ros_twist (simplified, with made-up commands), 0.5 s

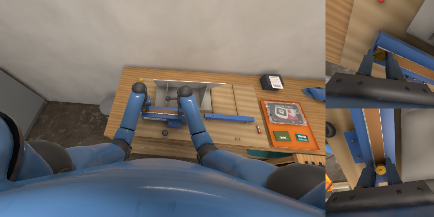R 498 -74 907, 0 0 -100, 100 3 0, 29. L 498 162 908, 0 0 -100, 25 -97 0, 31. Base. Camera 94 5 1711, 46 4 -89, 9 -100 0

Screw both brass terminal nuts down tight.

right_twist: {linear: {x: -0.012, y: -0.005, z: 0.000}, angular: {x: 0.00, y: 0.01, z: 1.22}}
right_gripper: {position: 0.019}
left_twist: {linear: {x: 0.000, y: 0.000, z: 0.000}, angular: {x: 0.00, y: 0.00, z: 0.00}}
left_gripper: {position: 0.031}
cmd_vel: {linear: {x: 0.000, y: 0.000}, angular: {z: 0.000}}
